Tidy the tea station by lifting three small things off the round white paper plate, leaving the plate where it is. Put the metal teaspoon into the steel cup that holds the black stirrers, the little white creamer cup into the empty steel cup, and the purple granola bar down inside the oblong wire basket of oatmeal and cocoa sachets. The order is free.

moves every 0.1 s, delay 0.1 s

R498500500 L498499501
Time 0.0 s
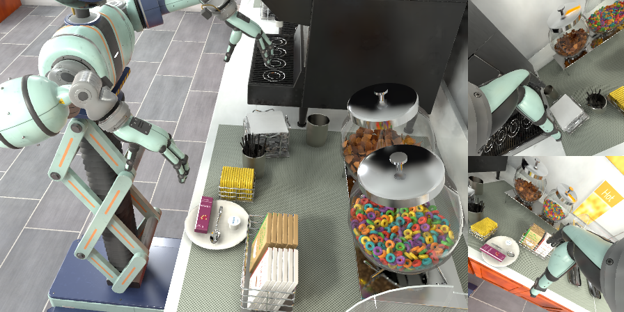C540 R457657431501600501599499489096t515488623i521606624m504606625r487607622e352635421 L508657547500600500401500510096t515512623i521394624m504394625r487393622e481634627

Rm500498500 L498499500
Ri498500500m500481499r500489501
Ri496500500m500456485r500458494
Ri495500500m502445462r502437467
Rm502460457r503450448
Ri498500500m502483470r502479458
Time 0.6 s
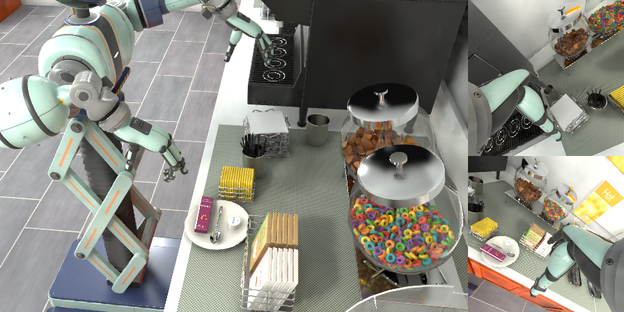C540 R457657431500600501599500489080t515488623i517606624m504560608r488561613e352634421 L508657547500600500401500510096t515512623i521394624m504394625r487393622e481634628

Rr501497480
Rm500499494r500499493
Ri499500500m500500495r500500495
R501506507501500500500t500503501i500496501 L492499507e498499508
R506517518t500507502i500493502 L483499518e492490522
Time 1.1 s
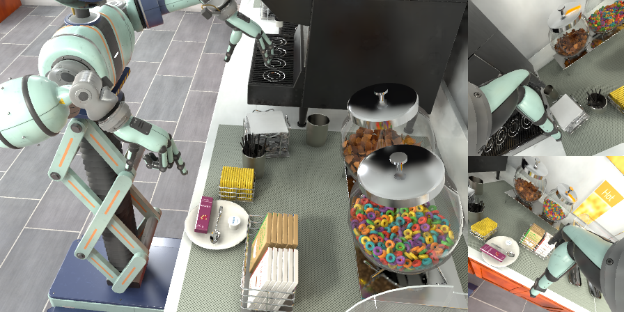C540 R457657431501600501599500489072t515488623i515605624m506543576r490539568e352634421 L508657547500600500401500510096t515512623i521394624m504394625r487393622e481634628

R510526528504500500500t500510501i500491501 L474499530e486485535
R513531533508500500500t500511500i500490500 L467499539e480483542
R514534535511500500500t500510500i500490500 L466499540e479488543
R514536534512500500500t500510500i500490500 L468499537e481497538
R515535533512501500500t500510500i500490500 L477499525e489505525
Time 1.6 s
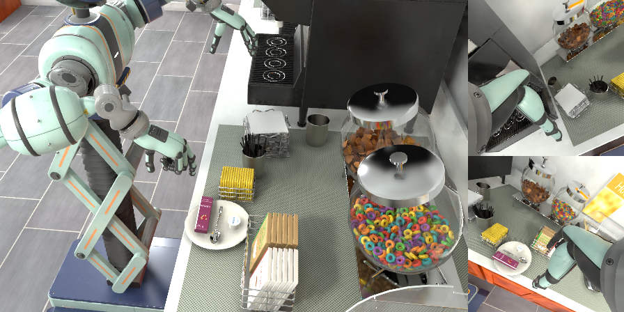C540 R463671445500599512599501488051t515501624i515591625m506543574r490540566e358636418 L496657562501600500401501510096t515512623i521394624m504394625r487393622e473625646

R515536533512501501500t500511500i500489500 L489499511
R515536533512500501500t500509500i500496500
R515537532512500500500t500503500i500496500 L499499499500500500500
R514538532512501500500t500502500
R513538532512501500500t500501500i500495500
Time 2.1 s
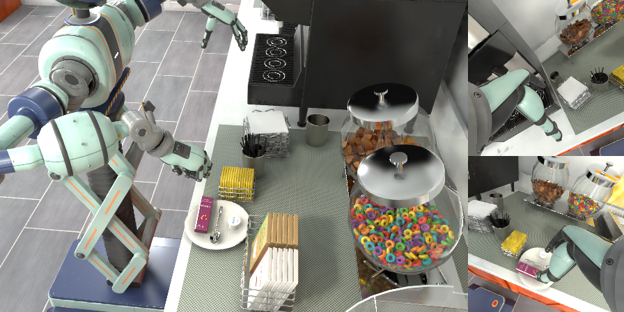C540 R473689463499594533599506488031t515515625i515579625m506543574r490540566e371643413 L490657569500600500401500511096t515512623i521394624m504394625r487393622e469625652

R511537528511501500500t500512498i501486498m500500498r500500498
R509536522510500500500t500501500i500499500m500501500r500501500
R505526514507500499500i500505500m500500501
R501512506i499508501r500500501
hold
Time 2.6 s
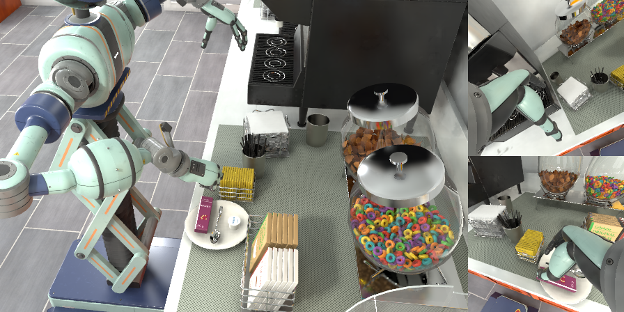C540 R479707477498586550599508489026t515519624i516574625m506544574r490541566e383654411 L490657569500600500401500511096t515512623i521394624m504394625r487393622e469625652

hold
hold
hold
hold
R498499498 L497498499
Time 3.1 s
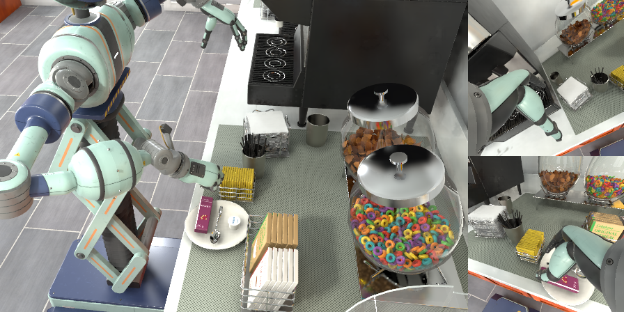C540 R479708477499586551599508489029t515517625i515578626m506543574r490540566e383654411 L490657569500600500401500511096t515512623i521394624m504394625r487393622e469625652

hold
hold
R498499500
hold
R499503500
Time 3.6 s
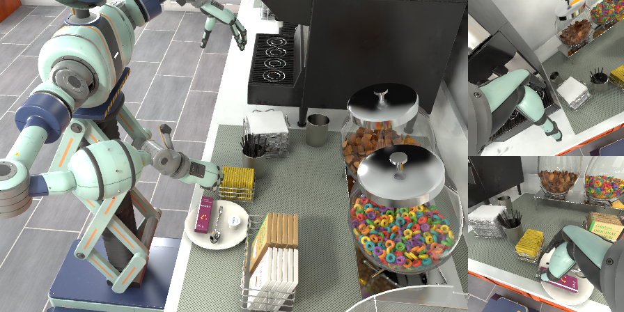C540 R479708477499586551599508489029t515517625i515578626m506543574r490540566e382653411 L490657569500600500401500511096t515512623i521394624m504394625r487393622e469625652

R498519501
R497534501500500501500
R497537501
R497532500
R498524500
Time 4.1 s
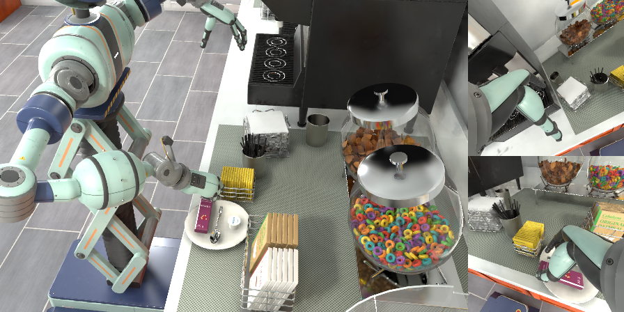C540 R479719477498586551599509489029t515517625i515578626m506543574r490540566e385657411 L490657569500600500401500511096t515512623i521394624m504394625r487393622e469625652

R498516500
R498512501
R498509500
R498505500
hold
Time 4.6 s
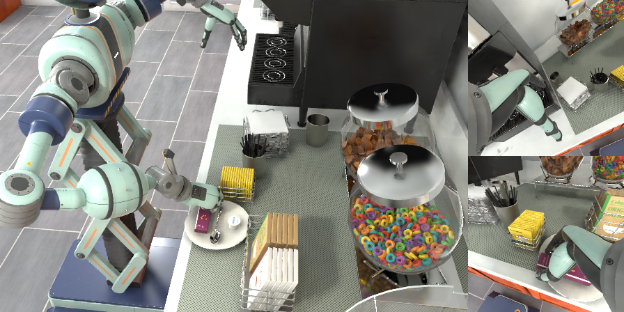C540 R479728477498586551599509489029t515517625i515578626m506543574r490540566e386661411 L490657569500600500401500511096t515512623i521394624m504394625r487393622e469625652

hold
hold
hold
L498499500
R498499501
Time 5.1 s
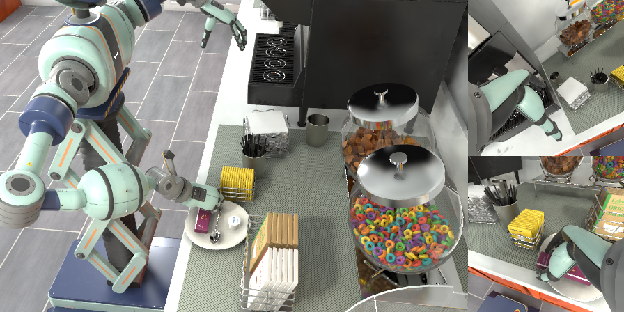C540 R479728477498586551599509489029t515517625i515578626m506543574r490540566e386661411 L490657569500600500401500511096t515512623i521394624m504394625r487393622e469625652

hold
hold
R498500500t500502500i500499500
Rt500505500i500496500
Rt500506500i500494500
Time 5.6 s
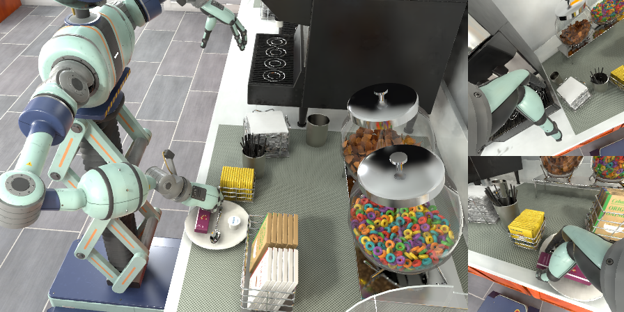C540 R478728477498586551599509489029t515517625i515577626m506543574r490540566e386661411 L490657569500600500401500511096t515512623i521394624m504394625r487393622e469625652

Rt500505500i500494500
Rt500505500i500494500
Rt500505500i500494500
Rt500501500i500498500
Rt500502499i500496499m500500498r500500499
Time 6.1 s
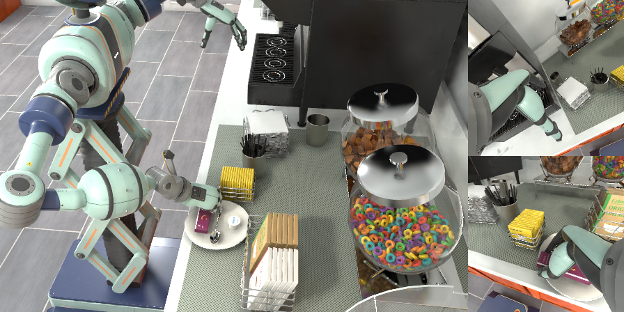C540 R478728477498586551599509489019t515524625i515571626m506543574r490540566e386661411 L490657569500600500401500511096t515512623i521394624m504394625r487393622e469625652

Rr500500498
Rt500506499i500494499m500500497r500500497
Rt500506499
hold
hold
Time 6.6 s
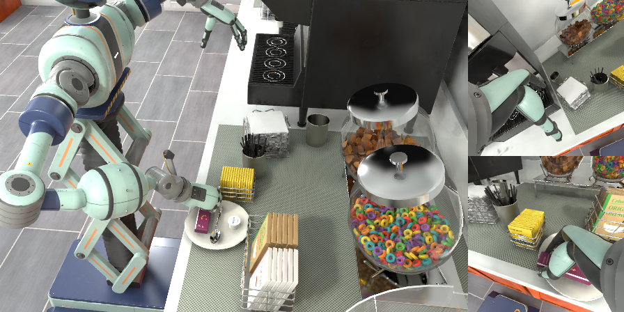C540 R478728477498586551599509489018t515523624i515570626m506543571r490540563e386661411 L490657569500600500401500511096t515512623i521394624m504394625r487393622e469625652

hold
hold
hold
hold
hold
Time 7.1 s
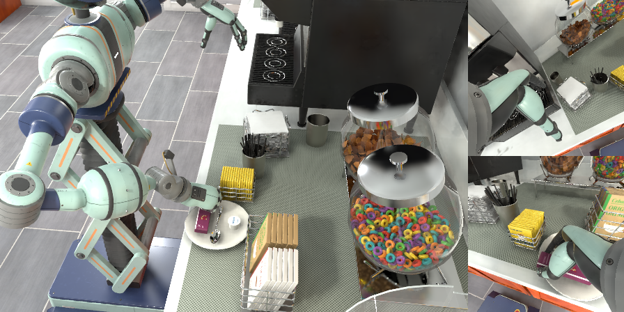C540 R478728477498586551599509489018t515523624i515570626m506543571r490540563e386661411 L490657569500600500401500511096t515512623i521394624m504394625r487393622e469625652

hold
R498494500
R498485498
R498474493
R497467487
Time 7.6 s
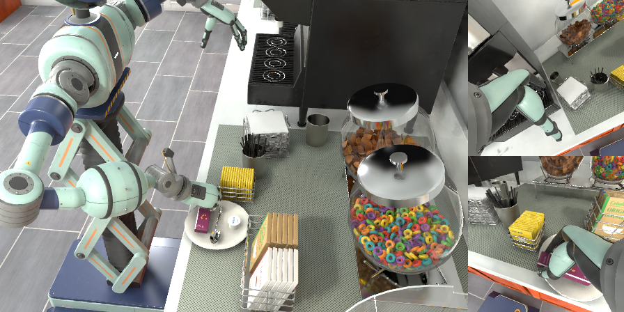C540 R478726477498586551599509489018t515523624i515570626m506543571r490540563e386659411 L490657569500600500401500511096t515512623i521394624m504394625r487393622e469625652

R497465482
R496469478
R496475474
R496480472
R500478472500502500500
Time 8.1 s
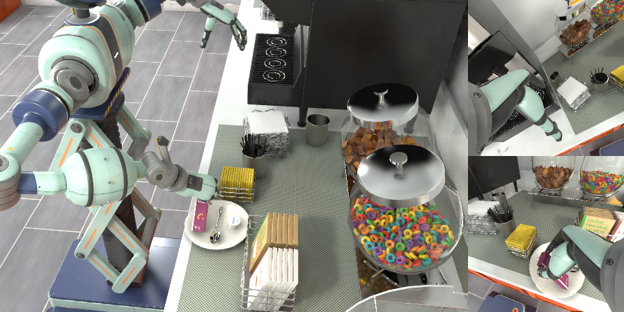C540 R477710467498586550599509489018t515524624i515569626m506543571r490540563e378648412 L490657569500600500401500511096t515512623i521394624m504394625r487393622e469625652

R506472473501505501500
R510472477502510502500
R510478480503515502500
R509483483504518502500
R508485484504519503500
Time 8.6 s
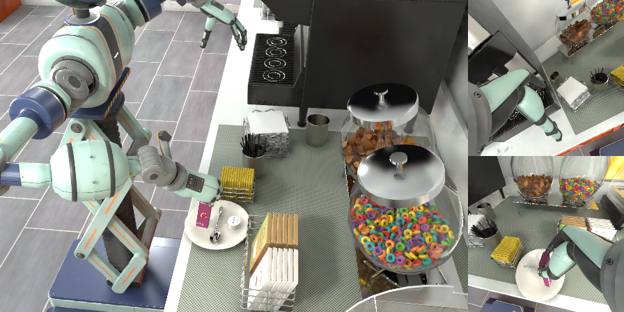C540 R481698455503585553596511476017t515525624i515569626m506543571r490540563e373644413 L490657569500600500401500511096t515512623i521394624m504394625r487393622e469625652

R509486485504519503500
R510486485503520503500
R510486485503520503500
R510486484503519503500
R510487485504519502500
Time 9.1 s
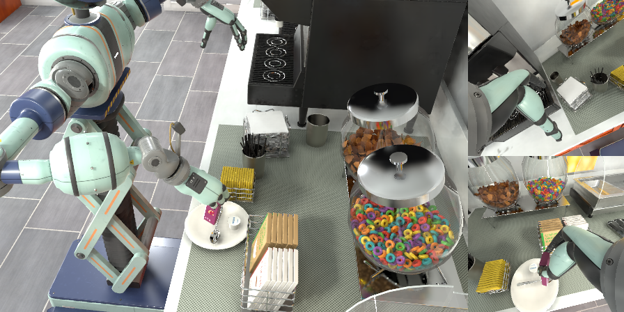C540 R487690447518582555581519445016t515525624i515568626m506543571r490540563e375644412 L490657569500600500401500511096t515512623i521394624m504394625r487393622e469625652

R510487485504519502500
R510488485504519503500
R510488485503519503500
R510488485503520503500
R510488485503520503500
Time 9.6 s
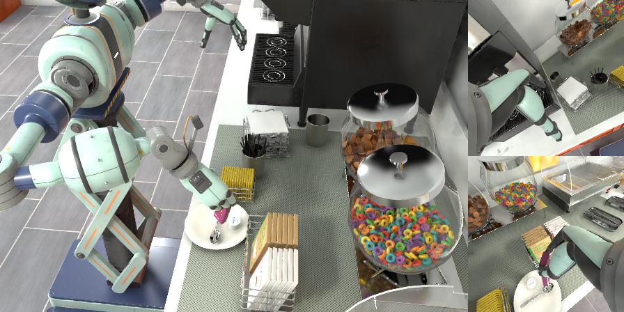C540 R494684439532579552557528423015t515526624i515568626m506543571r490540563e381650411 L490657569500600500401500511096t515512623i521394624m504394625r487393622e469625652

R511488485504519502500e538524501
R511488485504519502500e540521503
R512489485503519503500
R512490485503519503500
R512490485503519503500
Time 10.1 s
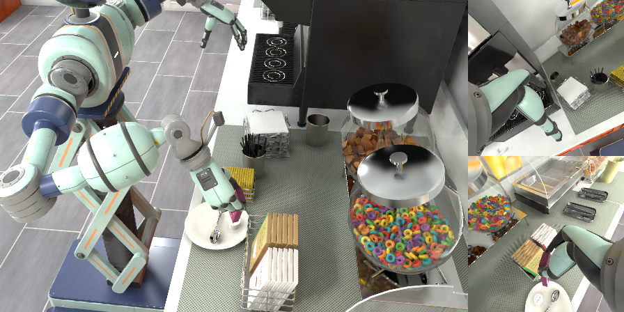C540 R501678430545578544525536410015t515526624i515568626m506543571r490540563e393657411 L490657569500600500401500511096t515512623i521394624m504394625r487393622e469625652

R512491485504520503500
R512495486504519503500
R512499486503519502500
R508501490502515502500
hold
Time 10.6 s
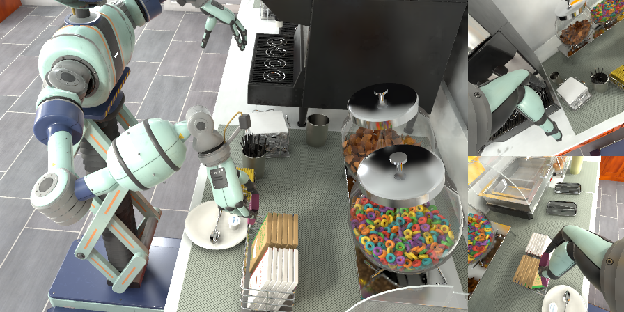C540 R509675421554578532491543410016t515525624i515568626m506543571r490540563e409662414 L490657569500600500401500511096t515512623i521394624m504394625r487393622e469625652

R499500499
hold
hold
R498507497
R499519493
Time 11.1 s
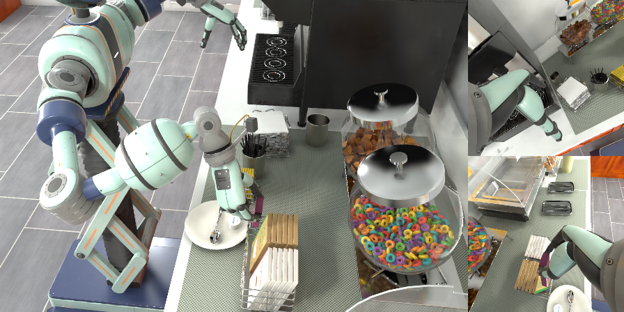C540 R510675420555578529485544411016t515525624i515568626m506543571r490540563e411663415 L490657569500600500401500511096t515512623i521394624m504394625r487393622e469625652

R498532493500499500500
R496540496
R494540499
R494536500
R495529500e503508502
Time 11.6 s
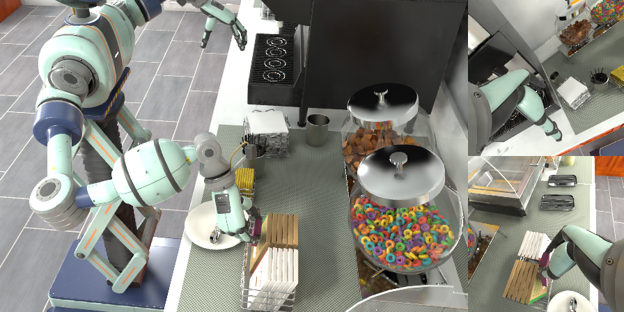C540 R510691418555578530486544411016t515525624i515568626m506543571r490540563e405666414 L490657569500600500401500511096t515512623i521394624m504394625r487393622e469625652

R495524501
R496515500
hold
R498500500
hold
